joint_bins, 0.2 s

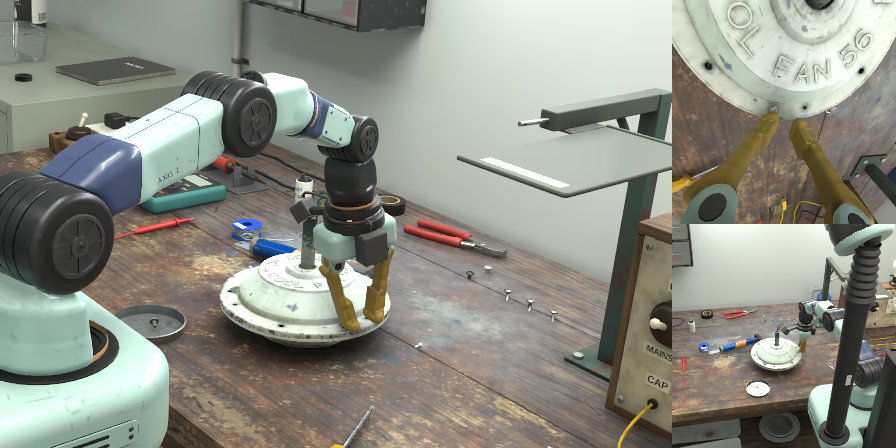R joints -12 66 49 -4 56 -66, 495 77 68, 17 -3 -98, 97 -17 17, 16. Torso joints 685. Camera -293 -725 599, 63 69 -35, 75 -66 7

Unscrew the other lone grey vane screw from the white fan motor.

126 134 114 128 136 130 41 128
